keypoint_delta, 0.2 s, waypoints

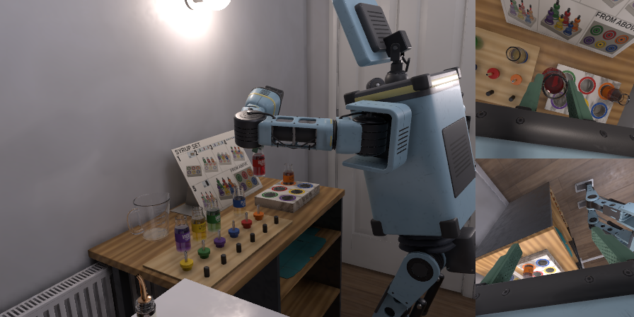R 568 375 1737, -18 97 -17, 69 0 -73, 110. L 60 356 1476, -27 95 17, 51 -1 86, 36. Base. Camera 1470, -1 26 97, 100 5 0

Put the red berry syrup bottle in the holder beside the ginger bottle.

R500500500500499500499499499 L531500541479500467517500529 B500500500
